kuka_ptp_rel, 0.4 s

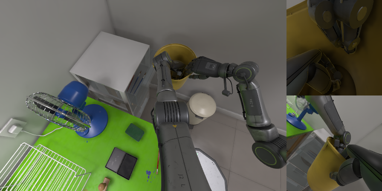R joints 8 -6 114 -156 71 137, 604 -111 942, 37 10 -92, 67 66 34, 0, tips 17 47 147, 21 64 149, 5 62 148, -14 63 145, -33 72 129. L joints 51 -11 30 35 -63 -52, 676 -108 816, -22 -7 -97, -42 91 3, 11, tips 18 -35 147, 18 -76 148, 8 -53 78, -12 -50 69, -26 -49 63. Torso joints 867. Camera 323 241 1542, 40 -12 -91, -37 -93 -4

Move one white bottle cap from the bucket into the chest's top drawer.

R: SET_thumb({thumb_x -0.9, thumb_y -1.0, thumb_z 0.1})
R: SET_index({index_x -0.1, index_y -2.1, index_z -1.2})
L: PTP_REL {A1 -2.95, A2 0.27, A3 11.88, A4 -2.94, A5 -9.21, A6 5.23}
L: GRIP(0.0)
